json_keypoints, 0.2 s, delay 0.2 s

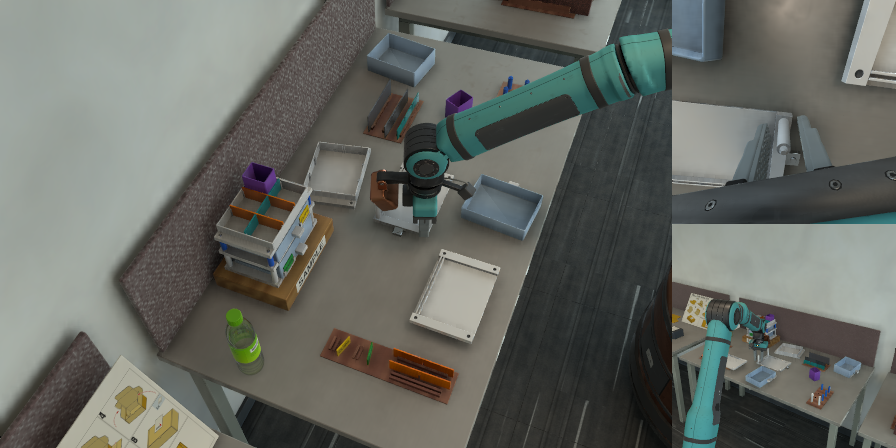R 681 526 670, 0 0 -100, -65 76 0, 30. Camera 94 1246 1860, 48 -39 -78, -70 -71 -8
{"arm": {"points": [681.3, 526.3, 790.4, 697.5, 507.3, 670.4, 664.8, 545.4, 670.5]}}

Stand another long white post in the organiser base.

{"arm": {"points": [680.8, 524.5, 826.9, 697.3, 505.9, 706.8, 664.6, 543.9, 706.9]}}
